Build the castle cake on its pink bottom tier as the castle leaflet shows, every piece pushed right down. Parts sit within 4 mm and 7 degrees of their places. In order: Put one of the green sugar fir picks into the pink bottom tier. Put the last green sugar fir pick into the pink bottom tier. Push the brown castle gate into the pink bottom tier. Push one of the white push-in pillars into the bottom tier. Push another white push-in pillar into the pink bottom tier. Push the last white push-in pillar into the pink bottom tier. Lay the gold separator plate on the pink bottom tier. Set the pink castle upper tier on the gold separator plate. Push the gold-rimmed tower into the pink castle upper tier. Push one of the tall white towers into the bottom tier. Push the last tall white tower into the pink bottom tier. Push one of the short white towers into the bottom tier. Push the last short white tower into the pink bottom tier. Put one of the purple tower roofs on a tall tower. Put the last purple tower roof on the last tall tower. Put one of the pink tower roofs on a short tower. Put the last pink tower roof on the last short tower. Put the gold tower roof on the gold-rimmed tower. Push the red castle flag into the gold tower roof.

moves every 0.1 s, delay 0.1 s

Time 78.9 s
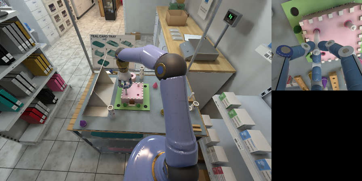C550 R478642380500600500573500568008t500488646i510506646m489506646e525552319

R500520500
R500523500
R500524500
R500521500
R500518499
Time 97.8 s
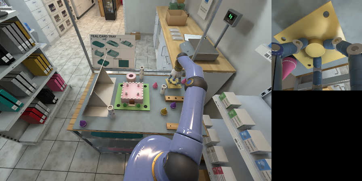C550 R579666419503600505445498584034t500473646i519511644m478514646e568591336

R471456491500501500500i488494495m516486491
R462464488499502500500
R455473486
R452481485
R449488485500502501500
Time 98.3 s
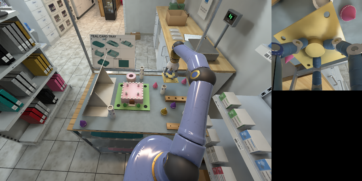C550 R560645413504600505447498585034t500473646i518511644m477513646e562570329

R448491485e486480492
R449491484499501500500e485484494
R449491485499501500500
R448491485499502500500
R448491484
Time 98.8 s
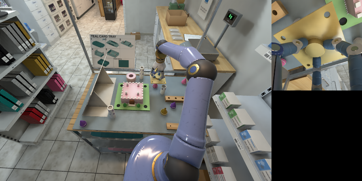C550 R533640405504600504450498586034t500473646i518511644m477513646e553561325

R448491484500501500500
R448491484500501501500
R449492485500502501500
R449492485
R451499485500501500500i489493495e479501502
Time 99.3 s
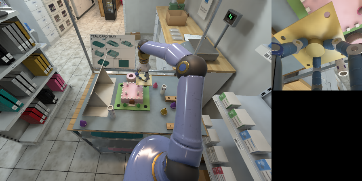C550 R506636397504600504452498588034t500473646i518511644m477513646e540556324

R455508486499501500500
R470518491
R485522496
R495520498
R499514499
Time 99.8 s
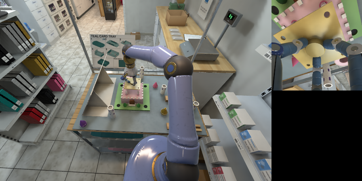C550 R490641391505600503453499588034t500473646i519511644m477513646e534559326

R500506500
hold
hold
hold
R501504499501498499500i490493495m516486491
R501507499501497499500
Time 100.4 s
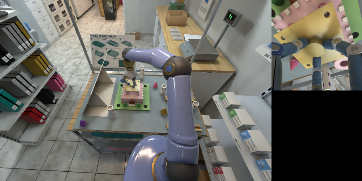C550 R489645391504600503453499588034t500473646i518511644m477513646e534560327

R500507499
R500506500500499500500
R500505500
R500505500
R500505499
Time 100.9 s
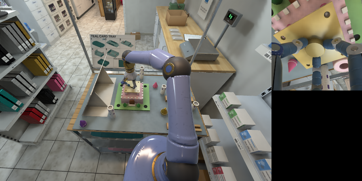C550 R489649391505600504450499587034t500473646i519511644m477513646e534560327

R501506499
R500504500
hold
hold
hold
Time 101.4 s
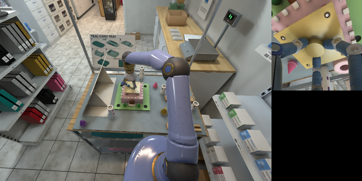C550 R489650391505600504450499587034t500473646i519511644m477513646e533561328

R500502500
R500501500t500511496i493495497m512489494
Rt500504499i497498499m504496498
Rt500499500i501500500m499500500
Rt500499500i501501500m499501500
Rt500498500i502501500m499501500
Rt500497500i502501500m499501500
Rt500496500i503502500m497501500
Rt500495500
hold
Rt500496501i502501501
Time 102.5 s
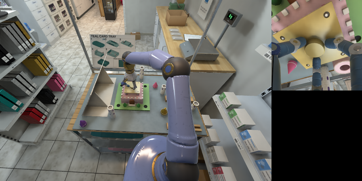C550 R489650391505600504450499587043t500469645i522513644m473516647e534561328

hold
Ri502501501
hold
Ri502501500
hold
R500499500i502501500
R500492500
R500483501t500496501i505503501m497502500
R500471506502499501500t500492500i511506501m492505500
R500465514503498503500t500487500i515509502m488507500
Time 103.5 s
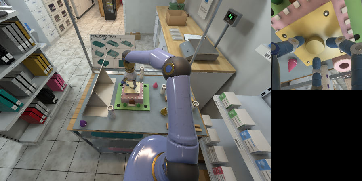C550 R489647391505600504450499587048t500465646i525514645m472516647e534560327

R500475529505496506500t500483500i518510501m485509500
R499492543507495508500t500482500i518510501m484510500
R498504550509495509500t500483500i517510500m484510500e504526520
R497509551510494509500e505530520
R498511551511494509500
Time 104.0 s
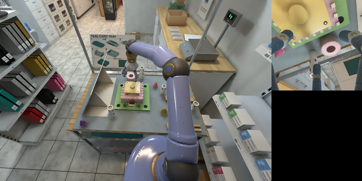C550 R488638408493599514446485582097t500442647i548528647m452528647e535565330

R498512551511494510500
R498514550511494510500
R498518548511495509500m499500500
R498527538510496507500
R498534527509497505500
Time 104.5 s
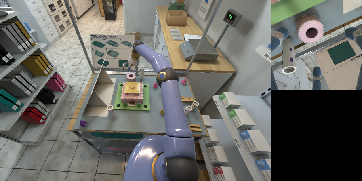C550 R487644434475592529442462572110t500436647i555532647m446532647e532585340

R500530514506498503500
R500522506
R500512502
R499504500
hold
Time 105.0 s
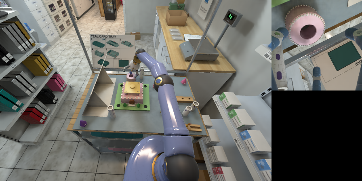C550 R486657442469589535442454567111t500436647i555532647m445532647e532596343

hold
R500509500
R501519499
R501526499
R501528499
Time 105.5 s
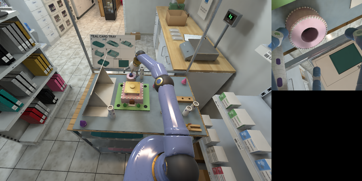C550 R486661442470589535442453567111t500436647i555532647m445532647e533597343

R501526500
R500521500
R500512500
hold
hold
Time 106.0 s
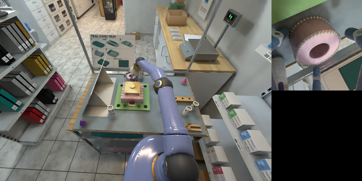C550 R487673442469589535442453567111t500436647i555532647m445532647e533602344

Rt500503500i498498500m502499500
Rt500509500i493496500m506496500
Rt500512500i490494500m510494500
Rt500510500i489494500m510494500
Rt500506500i496497500m509495500
Rt500493500i499500500m501500500
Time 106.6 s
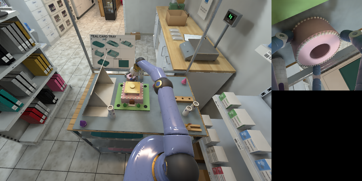C550 R487673442470588535442453567091t500447647i546527647m453527647e533602344

Rt500499500i491495499m509495499
Rt500508500i481489498m517490498
Rt500517499i475486495m524486495
Rt500515499
Rt500513499i478489496m521489496
